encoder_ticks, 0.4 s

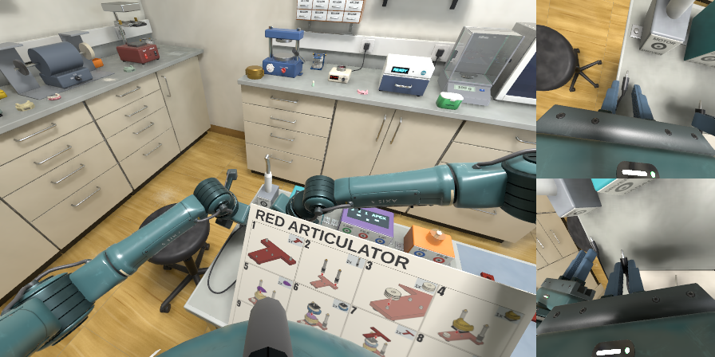R joints 82 29 -109 100 -111 43 107, 463 -19 70, 22 39 -89, -40 -80 -45, 10. L joints 37 22 -52 93 -149 76 25, 529 81 41, 41 -17 -89, -41 -91 -1, 24. Torso joints 501. Base. Head 0 42. Camera 113 0 576, 74 0 -67, 0 -100 0
2980,2380,802,3190,788,2537,3263,10,2472,2303,1460,3101,349,2912,2333,24,501,0,0,2048,2048,2527

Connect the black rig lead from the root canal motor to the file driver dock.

2980,2380,802,3190,788,2537,3263,0,2462,2290,1450,3055,335,2868,2328,24,501,0,0,2048,2048,2527
